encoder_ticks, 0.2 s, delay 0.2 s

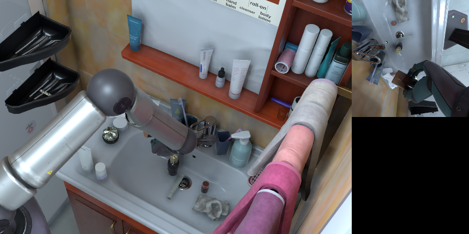R joints -3 64 -6 84 63 46 67, 608 144 332, 33 89 -32, -30 -22 -93, 36, tips 15 21 124, 24 72 125, 6 72 125, -10 42 56, -22 41 51. Torso joints 938. Camera 113 -543 1542, 37 47 -80, 82 -57 4
2015,2775,1984,3008,2763,2576,2812,36,15,21,124,24,72,125,6,72,125,-10,42,56,-22,41,51,938

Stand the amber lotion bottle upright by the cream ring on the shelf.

2006,2738,1982,2963,2750,2750,3077,21,17,43,118,23,61,122,5,59,121,-10,43,56,-21,41,52,938
